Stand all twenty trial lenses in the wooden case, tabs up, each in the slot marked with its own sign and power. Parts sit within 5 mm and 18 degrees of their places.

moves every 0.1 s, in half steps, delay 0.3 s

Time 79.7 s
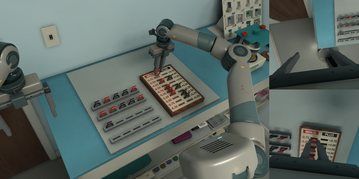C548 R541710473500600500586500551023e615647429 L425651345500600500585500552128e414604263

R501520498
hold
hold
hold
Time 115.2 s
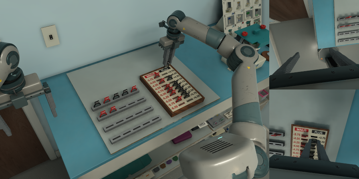C548 R554700480500600500586500551023e620645427 L425651345500600500585500552128e414604263

R499546498e497516505
R501540498
R501536498
R501530498
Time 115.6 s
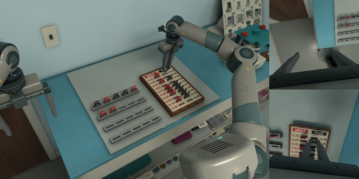C548 R553709480500600500586500551023e621649428 L425651345500600500585500552128e414604263

R501520498
hold
hold
hold
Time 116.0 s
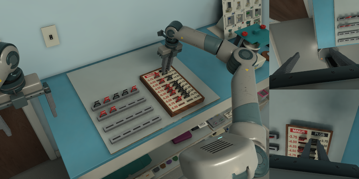C548 R553715480500600500586500551023e622651428 L425651345500600500585500552128e414604263

hold
R499498498500500500513
hold
hold
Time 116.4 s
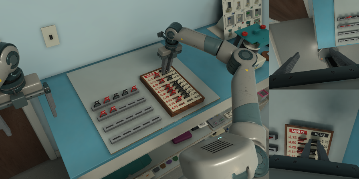C548 R554716480500600500586500551023e622651428 L425651345500600500585500552128e414604263

R501498498
R501494498
R501474498
R496454495
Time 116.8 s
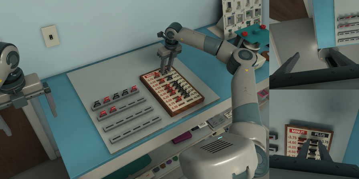C548 R553716480500600500586500551036e622651428 L425651345500600500585500552128e414604263

R478448475
R452456452
R428472428
R413482413e455480503
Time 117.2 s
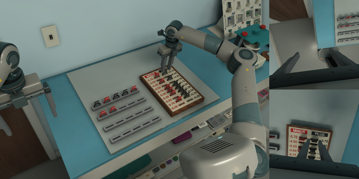C548 R553711479500600500586500551036e622649428 L425651345500600500585500552128e414604263

R405490406e447480504
R403492402e440480503
R403496400e436484503
R403498400
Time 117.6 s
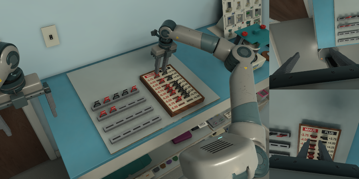C548 R540707467500600501586500551036e616646428 L425651345500600500585500552128e414604263

R401502400
R401502400
R401504400
R401504400e410488494
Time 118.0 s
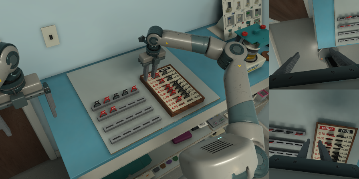C548 R522707450500600501586499551036e606643429 L425651345500600500585500552128e414604263

R401504400e407488490
R403504402e400488486
R403506402e401492484
R404508404e400494480
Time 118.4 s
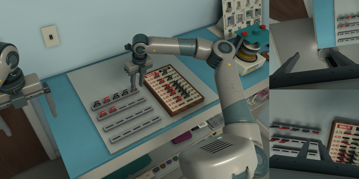C548 R507708436500600501586499551036e592641428 L424651345500600500585500552128e414604263

R410508410
R421508419
R437506436
R454504451
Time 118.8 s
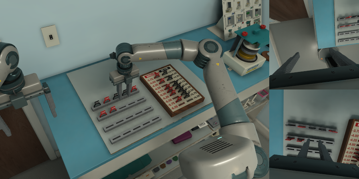C548 R492709421500600501586499551036e577639425 L424651345500600500585500552128e414604263

R474502470
hold
hold
hold
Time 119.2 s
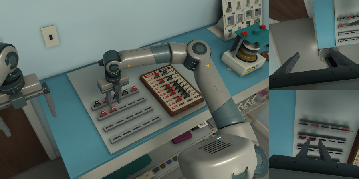C548 R482710412500600500586500551036e567639422 L424651345500600500585500552128e414604263

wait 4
R504498501
hold
hold
hold
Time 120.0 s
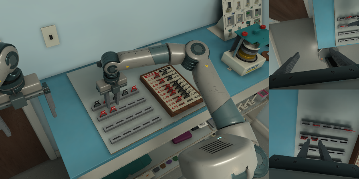C548 R482710412500600500586500551036e567639422 L424651345500600500585500552128e414604263

R504518501
R504536501
R504544501
R504538499
R504522499
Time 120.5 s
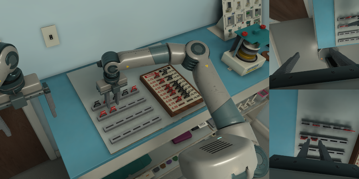C548 R482713412500600500586500551036e567641423 L424651345500600500585500552128e414604263

hold
hold
hold
R502500499500500500464
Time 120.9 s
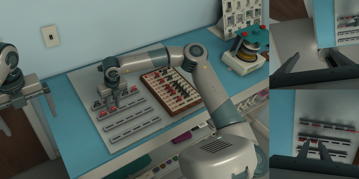C548 R482718412500600500586500551036e567643423 L424651345500600500585500552128e414604263

hold
hold
hold
R502494499
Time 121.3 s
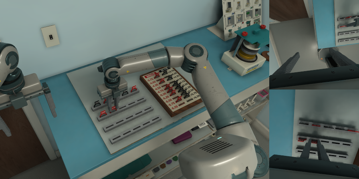C548 R482718412500600500586500551023e567643423 L424651345500600500585500552128e414604263

R502476499
R507452502
R525438513e524466497
R549434529
R575442546
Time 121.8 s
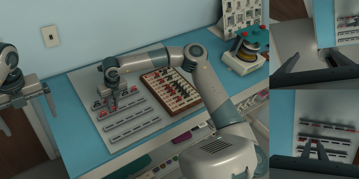C548 R482715412500600500586500551023e567642423 L424651345500600500585500552128e414604263

R595450559
R606460566
R611464569e603494515
R611470571e603496511
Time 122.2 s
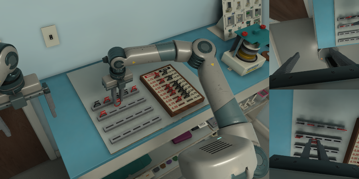C548 R494705419499600500586500551023e577637424 L424651345500600500585500552128e414604263

R613472570
R616478572
R616480572
R616486572
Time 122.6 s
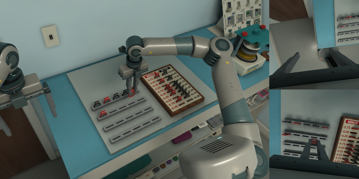C548 R509701429499600500586500551023e595636427 L424651345500600500585500552128e414605263

R614490572e593514497
R614494572e588514494
R613498570e583514492
R605504564
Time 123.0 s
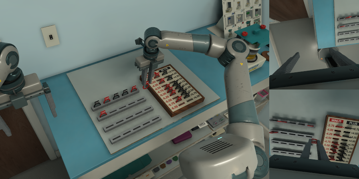C548 R527698441499600500586501551023e612639427 L425651345500600500585500552128e414605263

R593508558
R575512546
R554512534
R533508519
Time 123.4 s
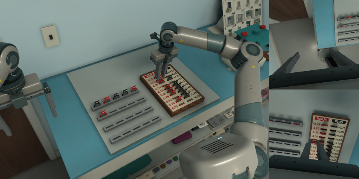C548 R544699452499600500586501551023e625641425 L425651345500600500585500552128e414604263

hold
R507500502
hold
hold
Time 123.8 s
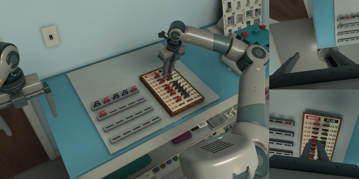C548 R551700457500600500586500551023e630644425 L425651345500600500585500552128e414604263

hold
hold
hold
R499498496
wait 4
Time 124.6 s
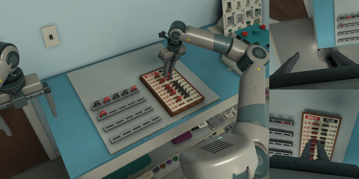C548 R551700457500600500586500551023e630644425 L425651345500600500585500552128e414604263

R499522498
R499544498
R499556498
R501552498
R501546498
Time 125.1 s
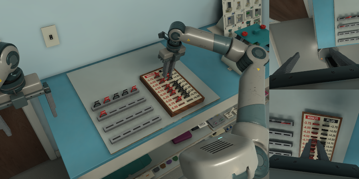C548 R551703457500600500586500551023e630645425 L425651345500600500585500552128e414604263

R501540498e497516505
R501536498e501510502
R501530498
R502518499
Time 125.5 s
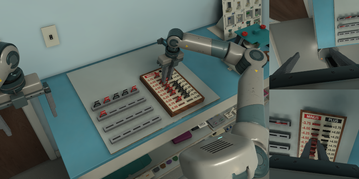C548 R551712456500600500586500551023e630649426 L425651345500600500585500552128e414604263

hold
hold
hold
hold
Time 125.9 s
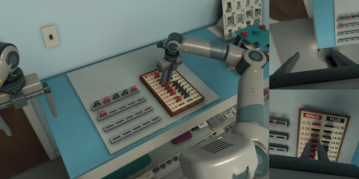C548 R551716457500600500586500551023e631650426 L425651345500600500585500552128e414604263

R499498498500500500513
hold
hold
R501498498
R501486498
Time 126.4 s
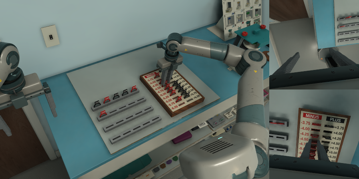C548 R551716457500600500586500551036e631650426 L425651345500600500585500552128e414604263

R501464498
R484450488
R455452468
R423464446
